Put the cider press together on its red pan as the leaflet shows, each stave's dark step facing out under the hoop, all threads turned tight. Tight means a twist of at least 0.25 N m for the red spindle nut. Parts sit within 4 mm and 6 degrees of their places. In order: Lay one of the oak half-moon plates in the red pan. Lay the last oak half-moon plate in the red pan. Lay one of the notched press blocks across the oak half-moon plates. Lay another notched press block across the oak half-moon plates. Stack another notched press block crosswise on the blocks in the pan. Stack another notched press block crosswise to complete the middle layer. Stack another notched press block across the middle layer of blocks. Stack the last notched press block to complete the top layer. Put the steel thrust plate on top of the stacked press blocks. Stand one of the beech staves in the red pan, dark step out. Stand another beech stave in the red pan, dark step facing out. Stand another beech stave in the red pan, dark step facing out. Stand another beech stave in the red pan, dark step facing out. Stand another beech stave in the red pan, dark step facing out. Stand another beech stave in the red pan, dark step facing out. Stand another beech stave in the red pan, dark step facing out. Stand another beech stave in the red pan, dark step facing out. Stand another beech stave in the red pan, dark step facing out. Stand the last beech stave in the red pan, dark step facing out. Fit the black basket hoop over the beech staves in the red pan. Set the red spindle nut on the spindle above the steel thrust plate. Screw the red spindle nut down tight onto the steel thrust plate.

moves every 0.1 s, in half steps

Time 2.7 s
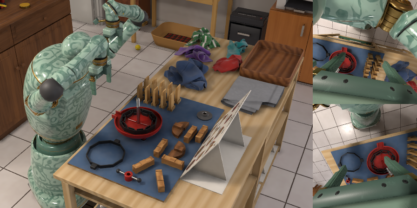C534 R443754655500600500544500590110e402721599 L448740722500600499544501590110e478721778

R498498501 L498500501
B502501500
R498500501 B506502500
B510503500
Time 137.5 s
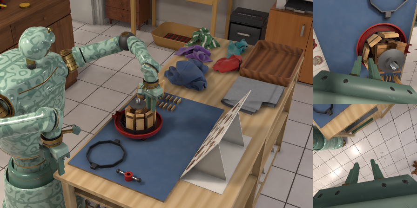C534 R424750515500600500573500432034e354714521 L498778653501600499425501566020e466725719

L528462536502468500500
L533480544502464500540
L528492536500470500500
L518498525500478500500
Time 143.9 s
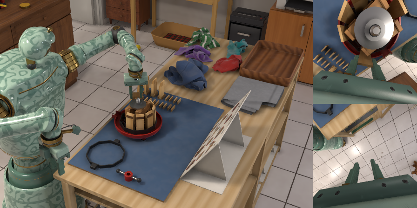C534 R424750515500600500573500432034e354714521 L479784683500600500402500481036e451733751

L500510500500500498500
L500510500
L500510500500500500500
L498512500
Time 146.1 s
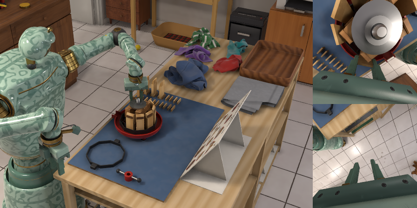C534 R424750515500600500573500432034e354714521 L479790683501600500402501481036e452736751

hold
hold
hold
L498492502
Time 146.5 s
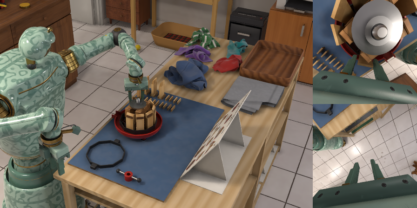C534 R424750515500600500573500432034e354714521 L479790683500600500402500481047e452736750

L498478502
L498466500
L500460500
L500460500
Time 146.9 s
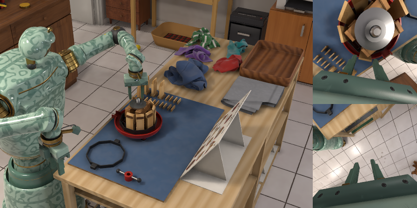C534 R424750515500600500573500432034e354714521 L479783683501600500402500481047e452734750

L500468502
L507474513500504500500
L522476534500512500500
L536480559500522500487
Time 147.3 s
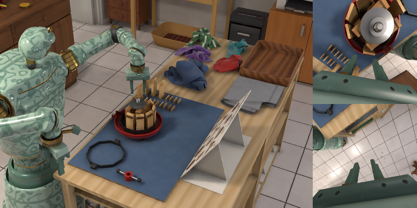C534 R424750515500600500573500432034e354714521 L482778688501600499401501487046e450732752

L550490584500532500500
L559500600502538500500
L565504609502540500500
L567506609502540500500
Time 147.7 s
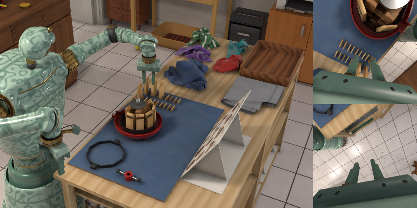C534 R424750515500600500573500432034e354714521 L495777709500600499401500515034e444735759

L566506611502542500500
L559508602502538498500
L548518584502530498500
L536526559502522498500
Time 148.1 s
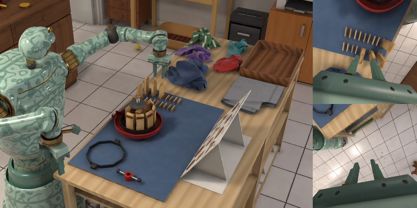C534 R424750515500600500573500432034e354714521 L507781729500600498408501539034e442737760

L518526531502512500500
L505522510
L500522502
L500520500
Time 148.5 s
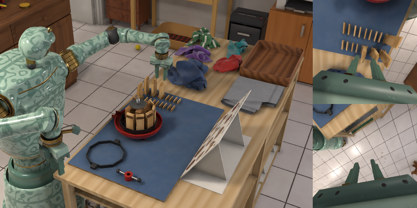C534 R424750515500600500573500432034e354714521 L508786731500600499409500542034e442739760

L500512500
hold
hold
hold
hold
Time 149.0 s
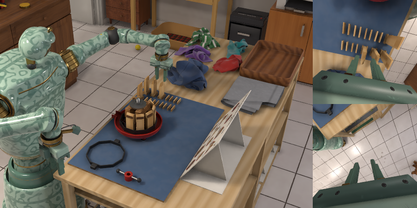C534 R424750515500600500573500432034e354714521 L508787731500600499409501542034e442739760

L500510500500502498500
L502524500
L500538500
L500544500500502500500
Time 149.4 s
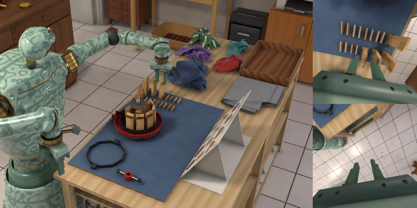C534 R424750515500600500573500432034e354714521 L509793731501600500410501543034e442740761

L500540502
L498530500
L498516500
L500504500500500498466
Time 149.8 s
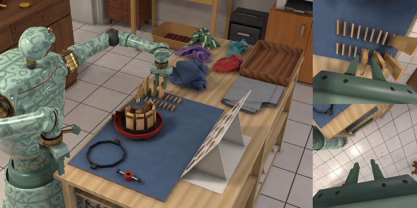C534 R424750515500600500573500432034e354714521 L509799731501600500410501544034e442742761

hold
hold
hold
L498496500
L498484500
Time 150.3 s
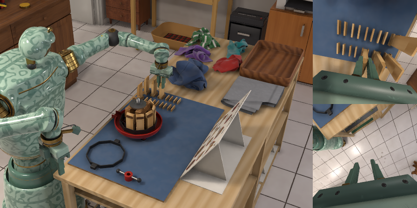C534 R424750515500600500573500432034e354714521 L509798731502600500410501544013e442742761

L500472500e502488502
L500472500e502488498
L498476498e500492500
L489474491
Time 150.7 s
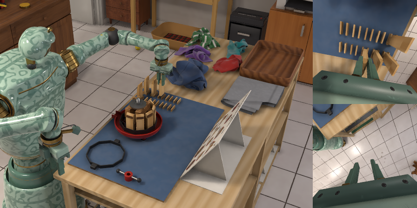C534 R424750515500600500573500432034e354714521 L509793731502600500410502544013e442740761

L477464480500504500500
L455464457500508502500
L432468435500512502500
L417472420498514502500
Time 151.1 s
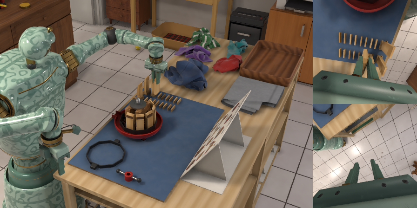C534 R424750515500600500573500432034e354714521 L502787724502600500412501547013e440740763

L410474416498516502500
L410476416498516502500
L410476414498516502500
L410476414500516502500
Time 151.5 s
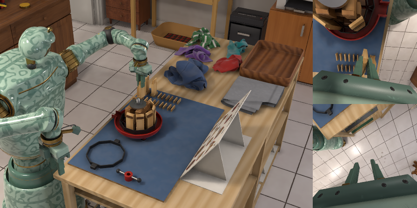C534 R424750515500600500573500432034e354714521 L481781704502600500419502559013e439739763

L410476414500514502500e524468476
L419482418498514502500e528462470
L435490425498512502500
L467506434498510504500
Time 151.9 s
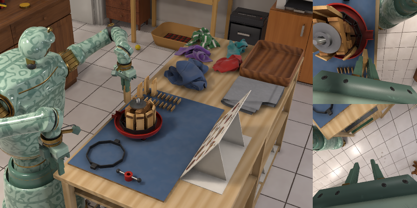C534 R424750515500600500573500432034e354714521 L464778687502600500425501566013e446732756

L496522440
L513528455498502502500
L518524471
L513514485
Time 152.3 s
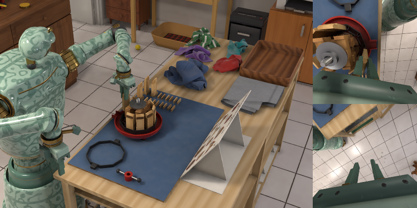C534 R424750515500600500573500432034e354714521 L466782677500600500427500568013e452730748

hold
hold
hold
hold
L500502500
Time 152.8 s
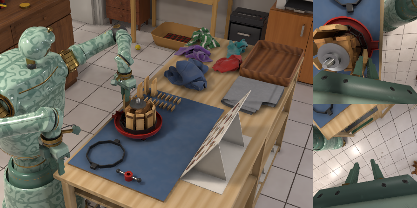C534 R424750515500600500573500432034e354714521 L466783676501600499427501568013e453730748

L500506498
L502508498500500498500
L502508498
L500510500
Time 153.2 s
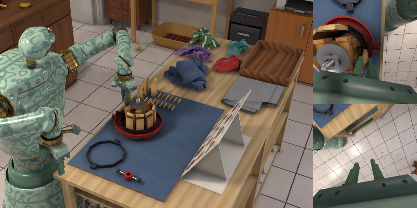C534 R424750515500600500573500432034e354714521 L467785676501600499427501568013e453731747

L498510500
L498510500
L500510500
L500512502
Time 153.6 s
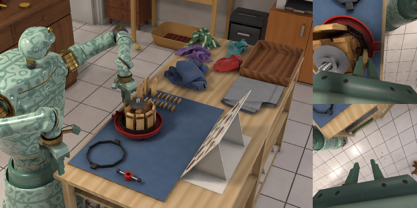C534 R424750515500600500573500432034e354714521 L467787676502600500427501568013e454731747

L498512502
L498514500
L500494498
hold
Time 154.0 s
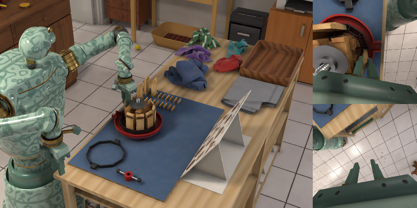C534 R425750515500600500573500432034e354714521 L467788676501600500427501568013e454732747

hold
hold
hold
hold
L498488500
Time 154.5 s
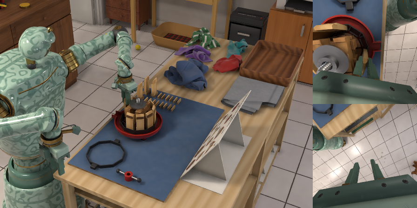C534 R424750515500600500573500432034e354714521 L467787676501600500427501568013e454732747

L496476502
L489476509
L481484517
L476492522
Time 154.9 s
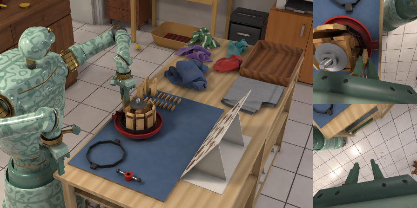C534 R424750515500600500573500432034e354714521 L465783678501600499427502568013e452731749

L476496522
L485498515
hold
hold
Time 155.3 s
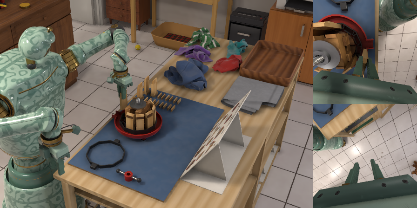C534 R424750515500600500573500432034e354714521 L462783681502600499427502568013e450732752

hold
hold
hold
L502502498
L504502494
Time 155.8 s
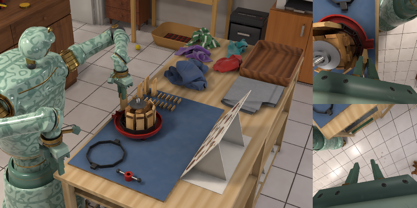C534 R424750515500600500573500432034e354714521 L462783681501600500427501568013e450732752

L507502492
L509502493
L509502493
L507502492
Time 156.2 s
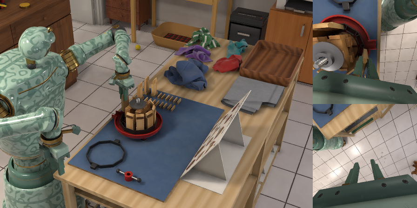C534 R424750515500600500573500432034e354714521 L464784679501600500427501568013e451732750

L507502492
L507502492
L507502492
L507502492
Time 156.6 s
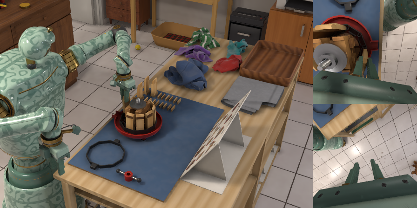C534 R424750515500600500573500432034e354714521 L466785677501600500427501568013e453731749

L508502495
L506504496
L502508498
L498510500
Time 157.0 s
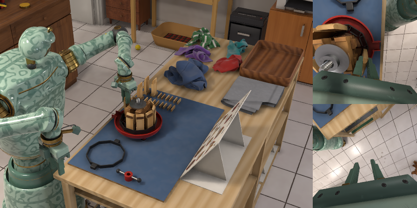C534 R424750515500600500573500432034e354714521 L467786676501600500427501568013e454732748

L498510500
L498510502
L500510502
L498512500
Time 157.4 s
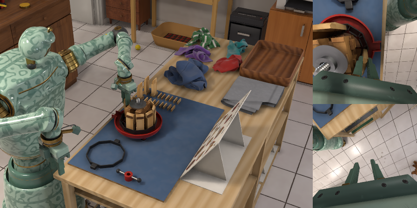C534 R424750515500600500573500432034e354714521 L467788676502600500427502568013e454732748

L498512500
L498510500
L498510500
L498510500
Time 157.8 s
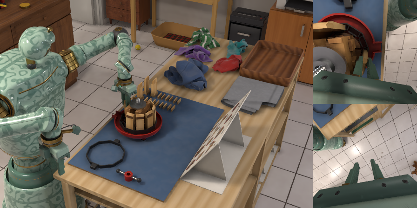C534 R424750515500600500573500432034e354714521 L467791676502600500427501568013e454733748

L498508500
L498506500500500502500
hold
L498500500500500500500
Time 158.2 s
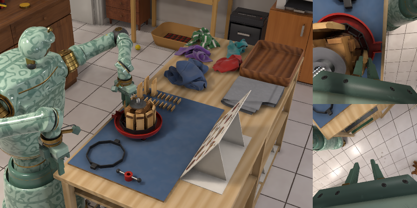C534 R424750515500600500573500432034e354714521 L467791676502600500427501568013e454733747

hold
hold
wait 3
L498500500500500502510
L498500500500500502507
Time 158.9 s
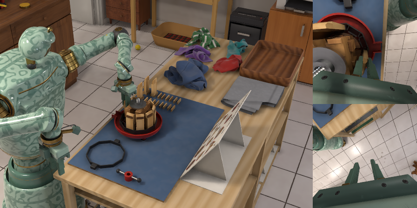C534 R424750515500600500573500432034e354714521 L467791676502600500427501568018e454733747

hold
hold
L500488502
L500472500
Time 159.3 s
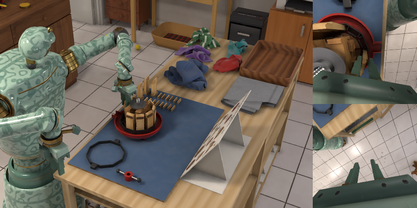C534 R424750515500600500573500432034e354714521 L467791676501600500427501568020e454733747

L500460500
L500454500
L500458500
L498468502
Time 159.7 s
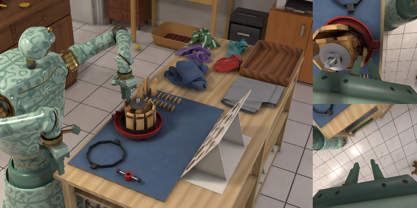C534 R424750515500600500573500432034e354714521 L467782676501600500427501568020e453730747

L501468510500490500500
L504460524500474500500
L507462543502458498500
L508476557504444498500
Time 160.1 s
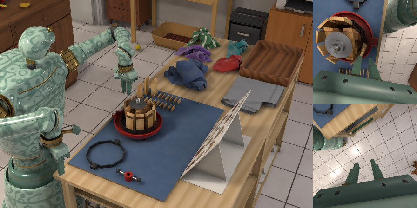C534 R424750515500600500573500432034e354714521 L468774681502600500416501554020e450729751

L508492551504448500540
L505500536502464500500
L504502526502472498500
L504502526502472498500
